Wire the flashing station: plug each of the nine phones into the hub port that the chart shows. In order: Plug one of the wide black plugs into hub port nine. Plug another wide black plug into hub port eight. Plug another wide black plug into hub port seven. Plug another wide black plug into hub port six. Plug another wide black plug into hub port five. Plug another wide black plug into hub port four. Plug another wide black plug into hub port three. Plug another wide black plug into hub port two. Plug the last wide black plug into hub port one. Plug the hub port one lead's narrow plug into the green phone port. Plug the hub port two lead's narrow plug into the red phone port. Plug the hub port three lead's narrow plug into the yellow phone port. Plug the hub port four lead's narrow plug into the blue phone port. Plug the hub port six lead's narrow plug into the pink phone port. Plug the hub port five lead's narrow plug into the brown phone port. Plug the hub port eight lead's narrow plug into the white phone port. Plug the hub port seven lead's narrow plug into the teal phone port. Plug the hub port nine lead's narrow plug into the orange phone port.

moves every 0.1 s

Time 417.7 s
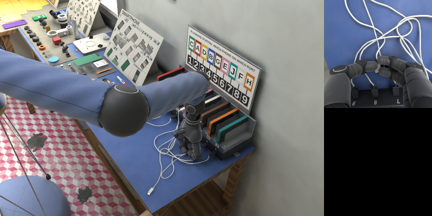C541 R530746465500600497457503590000t500487657i515507661m485512660e474613386

R500502496503501499500
R500503499
R499503500501500500500
R499503500
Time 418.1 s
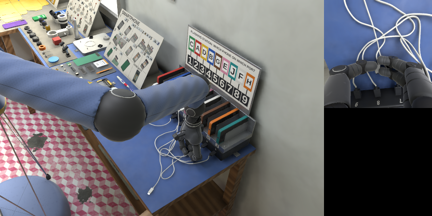C541 R530746464500600500458500591000t500487657i515507661m485512660e473614384

hold
hold
hold
R499499499499500502500
R499496498498500504500
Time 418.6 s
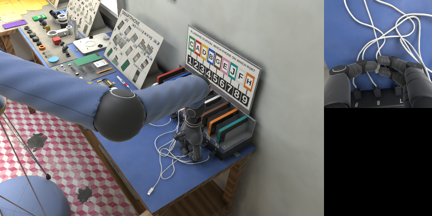C541 R530746464499600500458500591001t500487657i515507661m485512660e473614384

R501496495497500505500
R501496494496500505500t500502500
R500496495
R499497498498500501500
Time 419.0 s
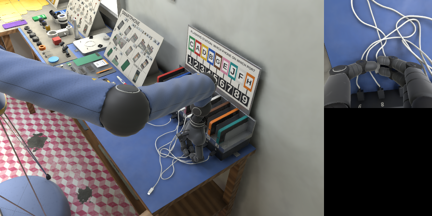C541 R531745461493600496458501591000t500487657i515507661m485512660e475614388

Rt500503499i500496498
Rm500497498
hold
R499498501499500502500t500501499i500499498m500499498
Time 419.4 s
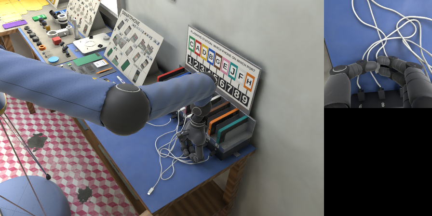C541 R531745461493600495458502591000t500487657i515507661m485512661e475614388

R499498501498500504500t500497501i500505499m500502499
R500498501497500506500t500494501i500510499m500505500e511499524
R499498501496500508500t500494501i500510499m500505500
R499497501497500506500i500507500e511497525
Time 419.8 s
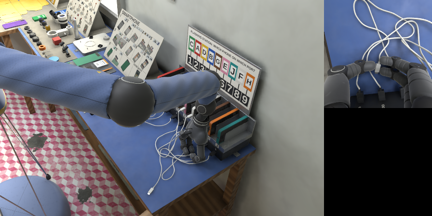C541 R531745461485598491458502591010t500482658i515515660m485516660e478613396

hold
hold
hold
R501498501498499504500e509497523
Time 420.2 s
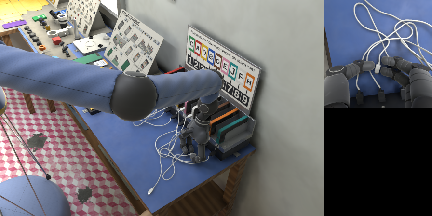C541 R531745461482598490458502591014t500481658i515518660m485518660e479612398

R502498503496499507500
R502497505496499506500
R499498501
Re502497507
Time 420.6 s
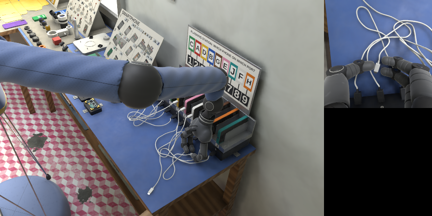C541 R532745462475596485457503590014t500481658i515518660m485518660e482611408

hold
hold
Rt500503500i500498500m500498500
Rt500506500i500495500m500495500
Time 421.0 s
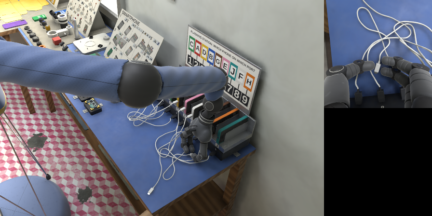C541 R532744462475596485456503590014t500481658i515518660m485517660e482610408

R499499500
R499499500t500504500i500495500m500495500
Rt500503500i500495500m500495500
Rt500498500i500495500m500500499
